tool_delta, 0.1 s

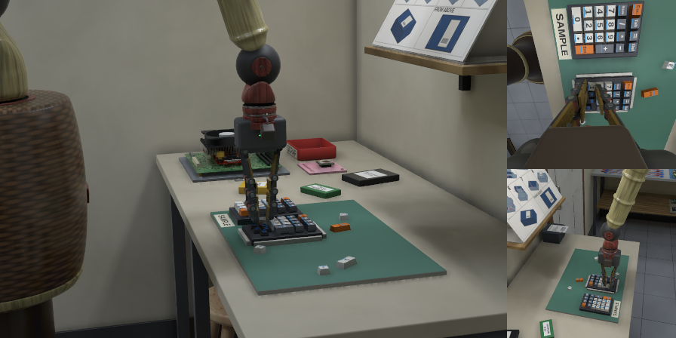R 4 428 1503, 0 100 0, 98 0 21, 20. Base. Camera 483, -1 23 97, 100 3 0

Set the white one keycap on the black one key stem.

R500500498500500500501 B500500500
